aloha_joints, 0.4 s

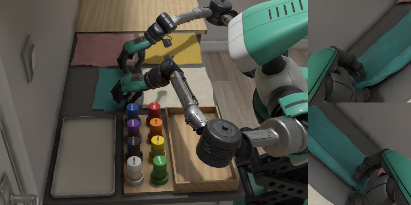R joints 126 76 -85 122 -112 62 -138, 614 -242 21, 20 3 -98, 96 17 21, 21, tips 15 29 124, 24 65 125, 6 65 125, -10 41 64, -21 39 59. L joints 132 27 -94 108 51 -70 76, 636 -48 25, 30 -8 -95, -92 25 -31, 21, tips 15 -29 124, 24 -64 125, 6 -65 125, -10 -40 65, -22 -40 58. Torso joints 34. Base. Camera 617 1008 863, -6 -78 -63, -100 7 1
[2.306, 0.467, -1.636, 1.880, 0.892, -1.213, 1.328, 0.21, 0.015, -0.029, 0.124, 0.024, -0.064, 0.125, 0.006, -0.065, 0.125, -0.010, -0.040, 0.065, -0.022, -0.040, 0.058, 2.205, 1.327, -1.490, 2.131, -1.950, 1.075, -2.410, 0.22, 0.015, 0.029, 0.124, 0.024, 0.065, 0.125, 0.006, 0.065, 0.125, -0.010, 0.041, 0.064, -0.021, 0.039, 0.059, 0.034, 0.000, 0.000, 0.000]

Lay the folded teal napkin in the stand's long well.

[2.312, 0.472, -1.624, 1.912, 0.906, -1.241, 1.340, 0.41, 0.015, -0.019, 0.124, 0.024, -0.074, 0.125, 0.006, -0.075, 0.125, -0.010, -0.040, 0.066, -0.021, -0.040, 0.058, 2.214, 1.321, -1.481, 2.121, -1.915, 1.101, -2.423, 0.41, 0.015, 0.019, 0.124, 0.024, 0.074, 0.125, 0.006, 0.075, 0.125, -0.010, 0.040, 0.065, -0.021, 0.039, 0.059, 0.034, 0.000, 0.000, 0.000]
